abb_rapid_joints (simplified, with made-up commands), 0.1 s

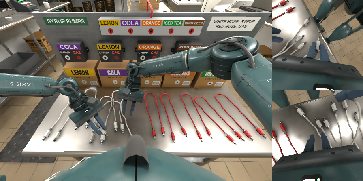R joints 94 5 -119 73 -48 67 56, 409 40 65, -41 19 -89, 10 98 17, 23. L joints 101 53 -125 117 -57 54 92, 311 142 85, -36 -44 -82, -76 65 -1, 16. Torso joints 350. Base. Head 0 46. Camera 110 0 520, 70 0 -72, 0 -100 0
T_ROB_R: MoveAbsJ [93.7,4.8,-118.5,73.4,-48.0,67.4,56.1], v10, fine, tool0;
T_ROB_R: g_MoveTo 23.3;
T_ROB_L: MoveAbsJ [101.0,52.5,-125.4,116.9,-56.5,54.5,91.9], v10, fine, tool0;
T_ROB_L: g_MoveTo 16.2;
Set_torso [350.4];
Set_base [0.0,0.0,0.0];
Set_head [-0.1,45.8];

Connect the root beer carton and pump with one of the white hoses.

T_ROB_R: MoveAbsJ [93.6,4.4,-118.5,73.1,-48.0,67.6,55.8], v20, fine, tool0;
T_ROB_L: MoveAbsJ [101.0,52.5,-125.4,116.9,-56.5,54.4,92.0], v10, fine, tool0;
T_ROB_L: g_MoveTo 0.0;
Set_head [-0.2,45.7];
